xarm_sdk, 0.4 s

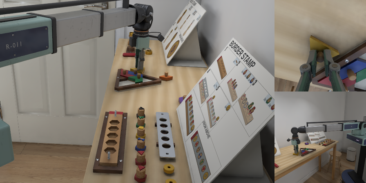R 893 153 35, 0 0 -100, -46 -89 0, 13. Base. Camera -107 -670 502, 70 58 -42, 65 -75 5
arm.set_servo_cartesian([893.1, 152.9, 34.8, -179.8, -0.1, -27.2])
arm.set_gripper_position(118)
base.move(0.0, 0.0, 0.0)

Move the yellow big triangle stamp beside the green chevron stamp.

arm.set_servo_cartesian([884.6, 139.2, 88.4, -179.8, -0.1, -33.7])
arm.set_gripper_position(0)
base.move(0.0, 0.1, 0.0)
